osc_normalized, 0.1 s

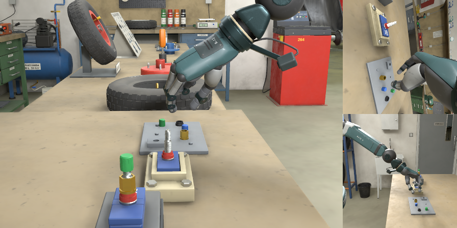R 541 -287 73, 6 -52 -85, 100 9 1, 14, tips 15 26 125, 15 67 125, 6 43 74. Camera 787 335 240, -32 -91 -26, -94 34 -1

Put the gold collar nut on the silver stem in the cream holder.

[-0.003, -0.006, 0.000, -0.011, 0.004, 0.005, 0.71, 0.000, 0.000, 0.000, 0.000, 0.000, 0.000, 0.000, 0.000, 0.000]
